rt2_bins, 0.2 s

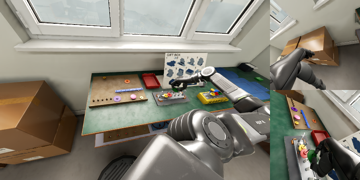R 196 -646 97, 6 5 -100, 98 21 7, 2, tips 17 34 106, 19 58 108, 7 44 64, -10 43 58, -22 42 52. L 450 241 248, 0 0 -100, -100 0 0, 96, tips 15 12 123, 21 -106 124, 4 -106 125, -13 -107 122, -28 -104 102. Base. Head -46 41. Camera 119 -61 562, 43 -54 -73, -71 -70 10

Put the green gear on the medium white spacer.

0 128 128 124 128 128 128 255 128 128 128 128 128 128 128 128 128 128 128 128 128 128 128 128 128 128 128 128 128 0 128 128 128 128 128 128 128 128 128 128 128 128 128 128 128 128 128 128 128 128
